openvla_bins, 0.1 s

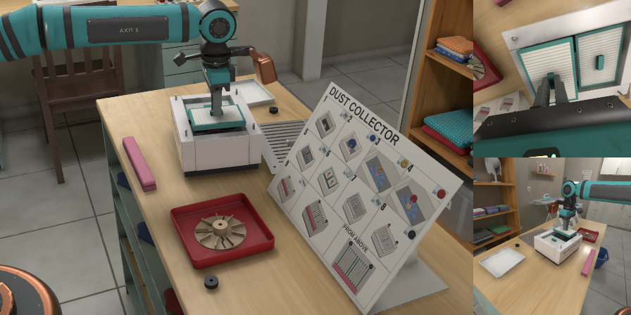R -50 -119 1351, -1 84 54, -22 -52 82, 11. Camera 775, 1 -84 -54

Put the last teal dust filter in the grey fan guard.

128 128 128 128 128 128 0
